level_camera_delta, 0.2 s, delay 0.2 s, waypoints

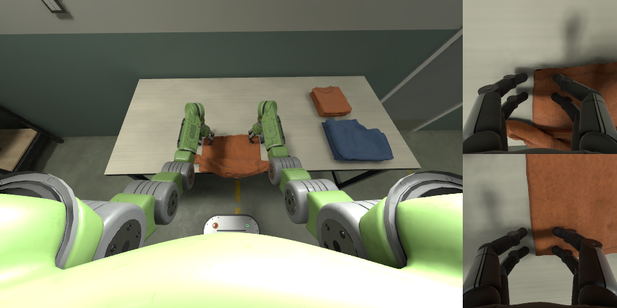R 157 785 499, -3 100 0, -100 -3 1, 40, tips 18 -28 147, 18 28 146, -18 28 147, -18 -27 147. L -157 785 486, 4 100 0, 100 -4 -1, 40, tips 18 28 147, 18 -28 147, -18 -28 146, -18 28 146. Base. Head 0 63. Camera 801, 0 89 45, 100 0 0

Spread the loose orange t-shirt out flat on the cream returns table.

R498504500500500499494t500505498i500493498m500493498r500507498 L502504500500500501494t500495498i500508498m500507498r500494498 B500500500
